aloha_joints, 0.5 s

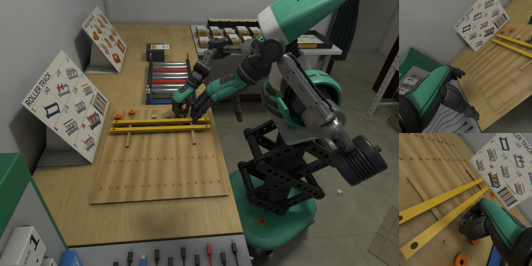R joints 85 50 -75 126 50 -73 54, 490 -63 30, 0 1 -100, 92 39 0, 5, tips 16 33 124, 15 62 125, 7 44 72, -10 40 64, -21 39 58. L joints 132 88 -71 118 99 -96 23, 419 344 302, 0 0 -100, -99 17 0, 96, tips 15 12 123, 21 -106 124, 4 -106 125, -13 -107 122, -28 -104 102. Torso joints 149. Base. Camera 550 924 710, -11 -78 -62, -99 11 4
[2.295, 1.537, -1.237, 2.057, 1.727, -1.672, 0.399, 1.00, 0.015, 0.012, 0.123, 0.021, -0.106, 0.124, 0.004, -0.106, 0.125, -0.013, -0.107, 0.122, -0.028, -0.104, 0.102, 1.482, 0.866, -1.317, 2.201, 0.874, -1.282, 0.948, 0.05, 0.016, 0.033, 0.124, 0.015, 0.062, 0.125, 0.007, 0.044, 0.072, -0.010, 0.040, 0.064, -0.021, 0.039, 0.058, 0.149, 0.000, 0.000, 0.000]

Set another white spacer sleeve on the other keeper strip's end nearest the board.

[2.296, 1.537, -1.237, 2.057, 1.727, -1.672, 0.400, 1.00, 0.015, 0.012, 0.123, 0.021, -0.106, 0.124, 0.004, -0.106, 0.125, -0.013, -0.107, 0.122, -0.028, -0.104, 0.102, 1.605, 0.875, -1.211, 2.208, 1.076, -1.376, 0.877, 0.00, 0.016, 0.044, 0.121, 0.017, 0.051, 0.122, 0.007, 0.044, 0.066, -0.010, 0.040, 0.058, -0.021, 0.040, 0.053, 0.149, 0.000, 0.000, 0.000]
